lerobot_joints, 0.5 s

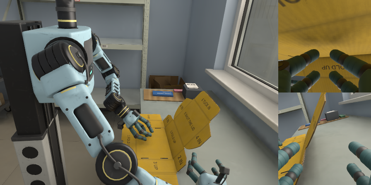R joints 28 31 -19 38 127 -90 -11, 517 -242 858, 24 97 -4, 94 -24 -23, 69, tips 18 -43 131, 19 42 132, -19 43 131, -19 -43 131. L joints 30 37 -92 123 -22 -67 -14, 358 -1 820, 71 -35 -62, 44 90 0, 14, tips 19 15 131, 19 -15 131, -19 -15 131, -19 15 131. Torso joints 720. Base. Camera 208 -713 1331, 13 91 -38, 99 -13 3
{"right_j1.pos": 28.2, "right_j2.pos": 31.0, "right_j3.pos": -18.5, "right_j4.pos": 38.4, "right_j5.pos": 127.0, "right_j6.pos": -90.0, "right_j7.pos": -10.7, "right_grip.pos": 62, "right_thumb_x.pos": 18.2, "right_thumb_y.pos": -43.2, "right_thumb_z.pos": 131.4, "right_index_x.pos": 18.6, "right_index_y.pos": 42.3, "right_index_z.pos": 131.6, "right_middle_x.pos": -18.6, "right_middle_y.pos": 42.7, "right_middle_z.pos": 130.9, "right_ring_x.pos": -18.6, "right_ring_y.pos": -42.6, "right_ring_z.pos": 131.1, "left_j1.pos": 29.7, "left_j2.pos": 36.8, "left_j3.pos": -92.5, "left_j4.pos": 123.2, "left_j5.pos": -22.1, "left_j6.pos": -67.1, "left_j7.pos": -13.7, "left_grip.pos": 12, "left_thumb_x.pos": 18.6, "left_thumb_y.pos": 14.9, "left_thumb_z.pos": 131.2, "left_index_x.pos": 18.6, "left_index_y.pos": -15.3, "left_index_z.pos": 131.3, "left_middle_x.pos": -18.6, "left_middle_y.pos": -14.7, "left_middle_z.pos": 131.1, "left_ring_x.pos": -18.6, "left_ring_y.pos": 14.7, "left_ring_z.pos": 131.1, "t1.pos": 719.9, "forward.pos": 0.0, "left.pos": 0.0, "turn_left.pos": 0.0}

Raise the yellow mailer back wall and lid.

{"right_j1.pos": 28.3, "right_j2.pos": 29.1, "right_j3.pos": -16.0, "right_j4.pos": 39.3, "right_j5.pos": 121.7, "right_j6.pos": -80.5, "right_j7.pos": -61.7, "right_grip.pos": 62, "right_thumb_x.pos": 18.6, "right_thumb_y.pos": -42.7, "right_thumb_z.pos": 130.9, "right_index_x.pos": 18.6, "right_index_y.pos": 42.6, "right_index_z.pos": 131.6, "right_middle_x.pos": -18.6, "right_middle_y.pos": 42.6, "right_middle_z.pos": 130.9, "right_ring_x.pos": -18.6, "right_ring_y.pos": -42.8, "right_ring_z.pos": 131.0, "left_j1.pos": 29.2, "left_j2.pos": 37.2, "left_j3.pos": -93.9, "left_j4.pos": 119.8, "left_j5.pos": -24.1, "left_j6.pos": -61.1, "left_j7.pos": -13.1, "left_grip.pos": 13, "left_thumb_x.pos": 19.1, "left_thumb_y.pos": 14.9, "left_thumb_z.pos": 131.1, "left_index_x.pos": 18.6, "left_index_y.pos": -15.3, "left_index_z.pos": 131.5, "left_middle_x.pos": -18.6, "left_middle_y.pos": -14.9, "left_middle_z.pos": 131.2, "left_ring_x.pos": -18.6, "left_ring_y.pos": 14.9, "left_ring_z.pos": 131.2, "t1.pos": 719.4, "forward.pos": 0.0, "left.pos": 0.0, "turn_left.pos": 0.0}
